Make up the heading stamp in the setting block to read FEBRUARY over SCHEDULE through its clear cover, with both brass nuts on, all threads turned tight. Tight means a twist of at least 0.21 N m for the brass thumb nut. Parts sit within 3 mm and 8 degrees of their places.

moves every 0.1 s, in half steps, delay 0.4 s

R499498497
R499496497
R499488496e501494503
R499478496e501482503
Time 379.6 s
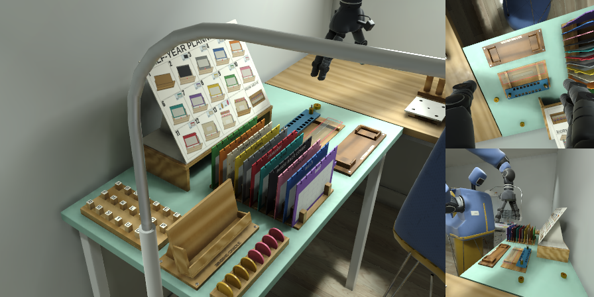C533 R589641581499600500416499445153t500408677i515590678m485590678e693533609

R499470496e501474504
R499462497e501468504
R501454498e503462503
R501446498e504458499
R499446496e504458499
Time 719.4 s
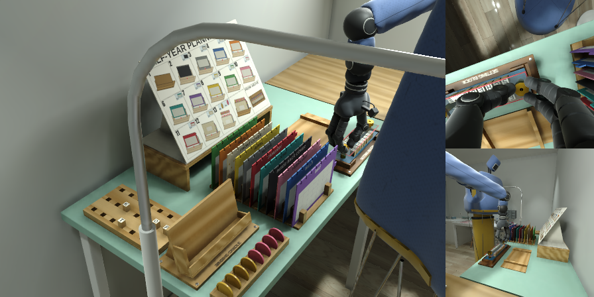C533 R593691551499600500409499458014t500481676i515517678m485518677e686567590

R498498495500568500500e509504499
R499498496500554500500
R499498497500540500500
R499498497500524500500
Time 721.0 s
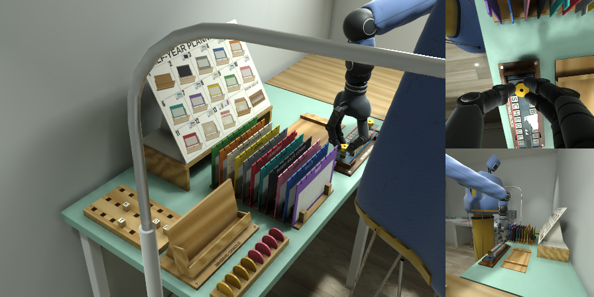C533 R593691550499600500433499574014t500481676i515516677m485519677e686570589

Rt500497500i500504500m500503500
Rt500497500i500504500m500503500
Rm500503500
Ri500502500m500501500
R499496497501496498500i500502500m500499500
R501496498501470498500
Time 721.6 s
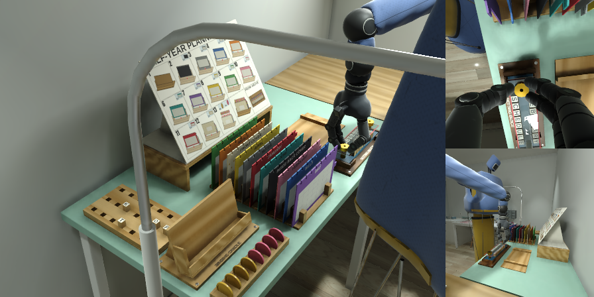C533 R593691550499600500433499574020t500478676i515518677m485522678e687570589

R500494500500444500500
R500494500499432502500t500499500i500502500m500501500
R500494500502430501500t500504500i500497500m500496500e506490500
R501498498502432501500m500495500
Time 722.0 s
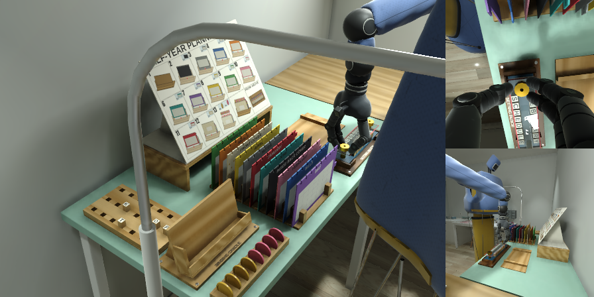C533 R593691550499600500432500574024t500476676i515521677m485524678e686570589

R499500497500436500500i500491500
R499500497500460500500t500501500i500501500m500499500
R499500497500492500500t500508497i500496498m500495498
R499500497500526500500t500516494i500491496m500490496e503498499
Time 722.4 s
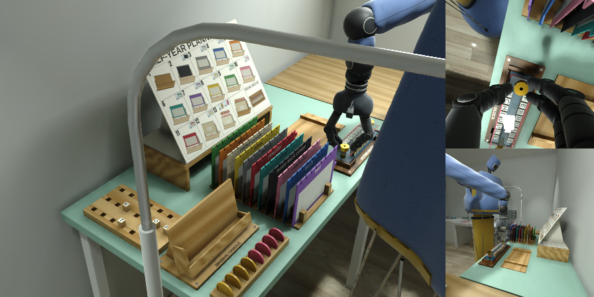C533 R593690551499600500406499534024t500476676i515522677m485523678e686569589

R499500497500548500500t500517493i500489496m500488495
R499498497500536500500t500513494i500492497m500490496
R499498497t500515494i500492497m500488496
Rt500517493i500490497m500485495
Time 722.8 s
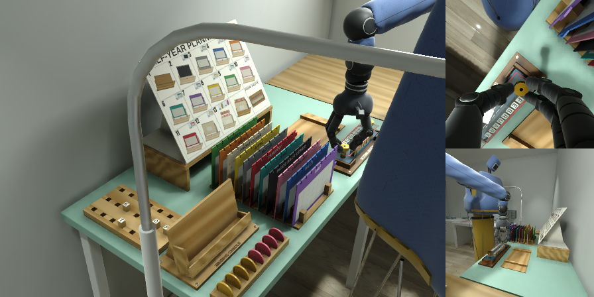C533 R593691551499600500400499504018t500479676i515519678m485520678e687569589

Rt500519492i500489496m500483494
Rt500514494i500492497m500487495
Rt500505498i500497499m500496499
Rt500499500i500501500m500501500
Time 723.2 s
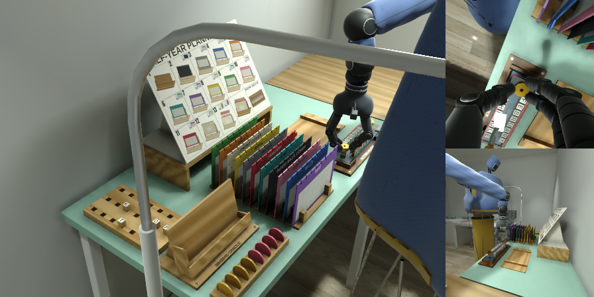C533 R593691551499600500404499527016t500481676i515517677m485520678e686569589

Rt500498500i500503500m500502500
Rt500497500i500503500m500503500
Ri500503500
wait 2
R499494497t500497500i500504500m500502500
R499480497t500496500
R499462497i500504501m500502500e502460501
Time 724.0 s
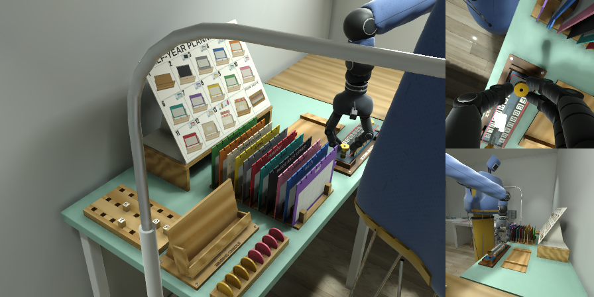C533 R593691551499600500404499527023t500477676i515521677m485523678e686569589

R501442496e499432502
R499424496i500502501m500501500e507434498
R499416497e515448495
R501414498501502498500e515448495
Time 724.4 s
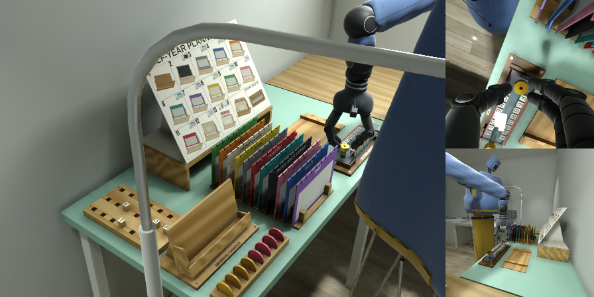C533 R593689551499600500404499527029t500474676i515524677m485525678e687568589

R501424498e506432494
R499436497e503428492
R499454497e509448493
R499468497e506464494
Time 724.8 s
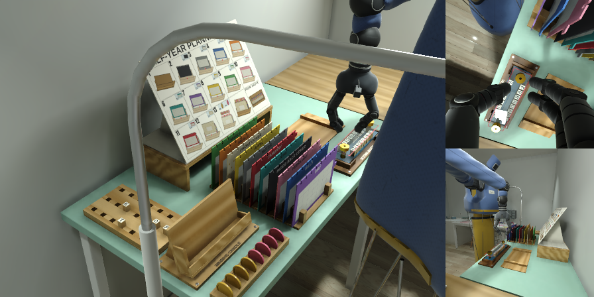C533 R593672551498600500404498527031t500473676i515526678m485526678e687554589

R499482497e503482497
Re507494498
hold
hold
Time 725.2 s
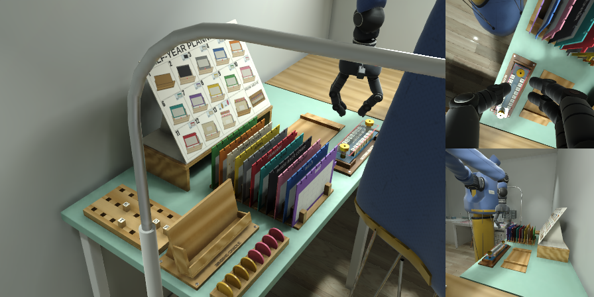C533 R593660551499600501404499528031t500473676i515526678m485526678e688540588

hold
hold
R499506497500494500500i500499500m500499500
R499516497500486500500t500504499i500497499m500497499
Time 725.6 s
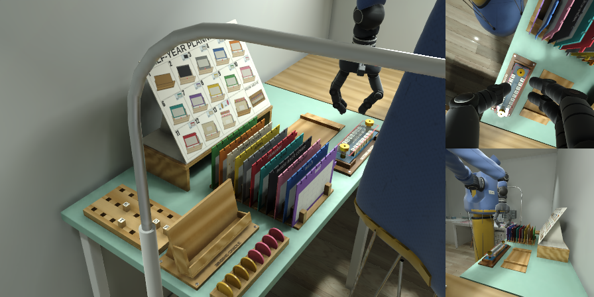C533 R593659551499600500404499528031t500473676i515526678m485526678e687537587

R499526497500476500500t500501500i500499500m500499500
R499534497500468500500t500503499i500497499m500497499
R499540497500466500500t500498501i500501501m500501501
R499542497502464501500
R499542497502464501500t500498501e496526505
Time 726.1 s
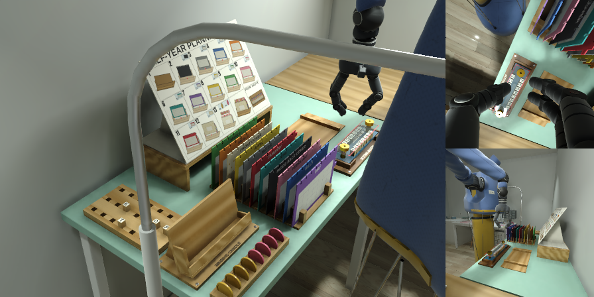C533 R593661551499600500403499523030t500473676i515525678m485526678e687538588

R499542497500464500500e501526504
R499542497499464502500e504526501
R501542498502464501500
R499536497502466501500
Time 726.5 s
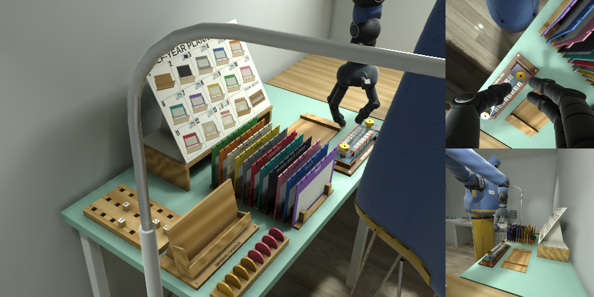C533 R593670551499600500400499497029t500474676i515525678m485525678e685544589

R499532497500472500500i500499499m500499499
R499528497500480500500t500501500
R499526496501488503500i500499500m500499500
R499526496501494503500
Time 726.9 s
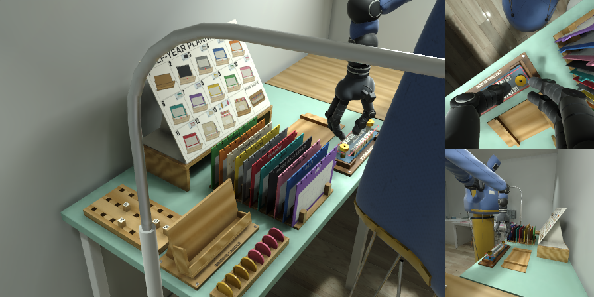C533 R593680551499600500405499469030t500473676i515525678m485526678e682549590

R501522498500498500500t500504500i500497500m500497500
R499514497t500511500i500489500m500489500e502504501
Rt500504499i500496499m500496499e500500500
R499500497t500499500i500498500m500498500
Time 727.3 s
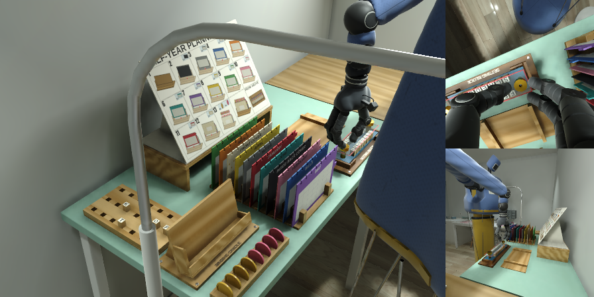C533 R593687551499600500411499454029t500474676i515524678m485525678e681554590

Rt500507497i500496498m500496498
R499498497t500515495i500490497m500489497
R499496497500506500500t500522491i500484494m500484494
R499496496500540500500t500522491i500484494m500483494
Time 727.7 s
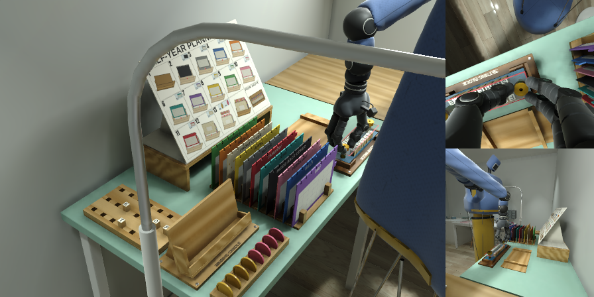C533 R593691551499600500412499453020t500478677i515520678m485520678e680556591

R499496496500570500500t500521491
R499496496500550500500e504506499
R499496497500516500500t500519492i500487495
Rm500483493
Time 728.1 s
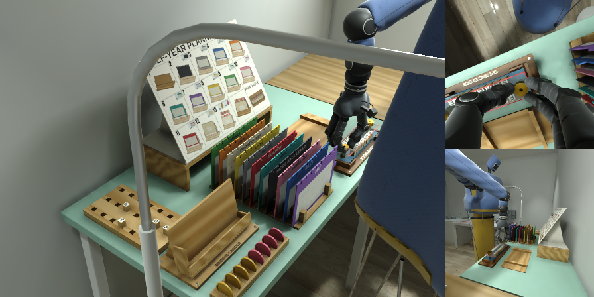C533 R593691551499600500411499455017t500480676i515518678m485519678e680556591

hold
R499498497502506501500
R499498497503526499500
R499496497500542500500
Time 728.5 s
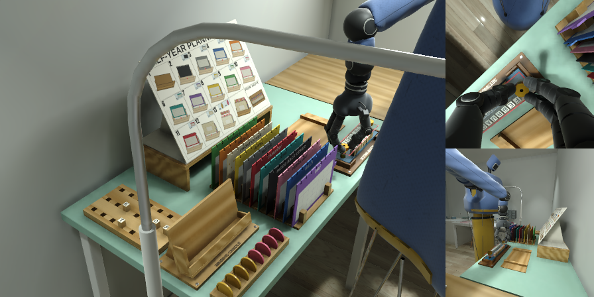C533 R593691551499600500401499487014t500482676i515516677m485519678e681557591

R499496497500532500500
hold
R498498499500504500500i500490496m500481493
hold
